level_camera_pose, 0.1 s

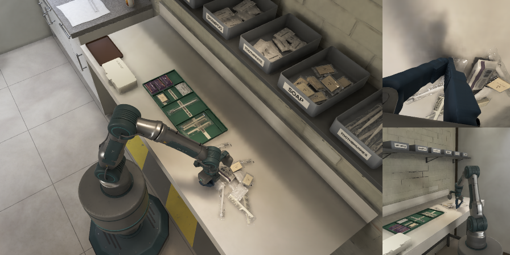R 94 1409 684, 4 100 3, 74 -5 67, 0. Base. Camera 1422, 0 81 58, 100 0 0
R524852421504600503574495567000 B500500500

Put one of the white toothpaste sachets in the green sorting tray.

R514853419503600502579496561000
